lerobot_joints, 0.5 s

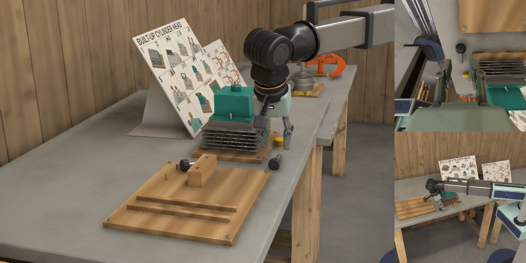R joints -59 89 148 148 -11 -106 146, 443 567 55, 0 -34 -94, 100 2 0, 38. Torso joints 604. Base. Camera 209 1633 446, 34 -88 -32, -94 -35 -4
{"j1.pos": -58.7, "j2.pos": 89.0, "j3.pos": 147.7, "j4.pos": 147.7, "j5.pos": -11.0, "j6.pos": -106.0, "j7.pos": 145.9, "grip.pos": 40, "t1.pos": 604.0, "forward.pos": 0.0, "left.pos": 0.0, "turn_left.pos": 0.0}

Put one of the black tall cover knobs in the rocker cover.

{"j1.pos": -58.9, "j2.pos": 88.1, "j3.pos": 147.5, "j4.pos": 147.5, "j5.pos": -11.6, "j6.pos": -104.6, "j7.pos": 143.5, "grip.pos": 40, "t1.pos": 604.0, "forward.pos": 0.0, "left.pos": -0.1, "turn_left.pos": 0.0}
